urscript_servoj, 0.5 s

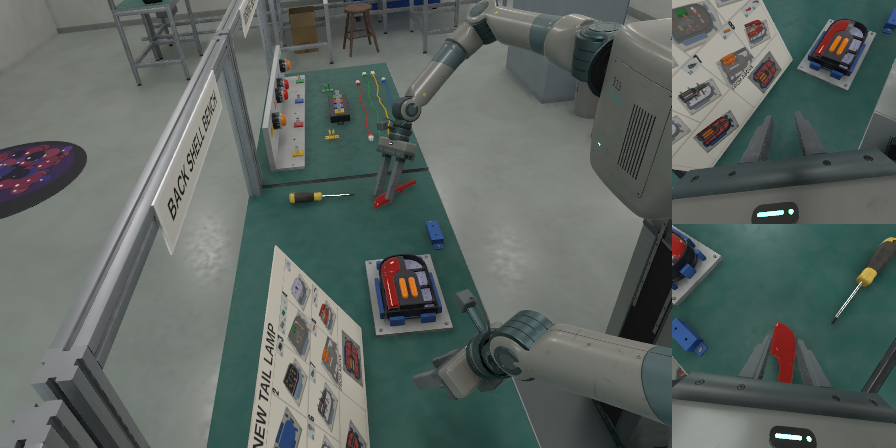R joints 87 77 -122 104 -77 27 -16, 540 -432 875, 34 41 -84, 50 -84 -21, 45. L joints 104 69 -130 122 -102 29 2, 549 288 974, 36 -46 -81, -79 -61 0, 40. Torso joints 795. Base. Camera 671 804 1705, 2 -80 -60, -99 5 -10
servoj([1.5160, 1.3421, -2.1297, 1.8123, -1.3421, 0.4745, -0.2723]) # right
rq_move(165) # right
servoj([1.8155, 1.2077, -2.2641, 2.1264, -1.7787, 0.5012, 0.0381]) # left
rq_move(176) # left
set_torso([0.795])
set_base([0.000, 0.000, 0.0000])

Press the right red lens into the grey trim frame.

servoj([1.5400, 1.3173, -2.0267, 1.7950, -1.1521, 0.7182, -0.6456]) # right
rq_move(171) # right
servoj([1.8148, 1.2063, -2.2641, 2.1246, -1.7772, 0.5005, 0.0370]) # left
